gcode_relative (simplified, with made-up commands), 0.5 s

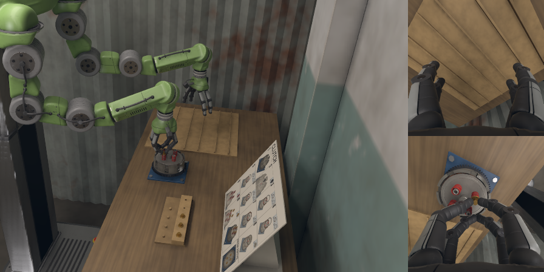R 495 -22 102, -5 8 -100, -90 -43 1, 6, tips 19 -11 145, 18 10 146, -18 7 146, -18 -4 146. L 593 341 122, 0 0 -100, -71 71 0, 126, tips 18 76 146, 18 -76 146, -18 -71 147, -18 72 147. Base. Camera 716 -1354 975, -4 86 -51, 99 9 8

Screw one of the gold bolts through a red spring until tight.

T1 G91 G1 X16.3 Y-2.6 Z-0.3 A-0.1 B-0.2 C-60.7 S0.0
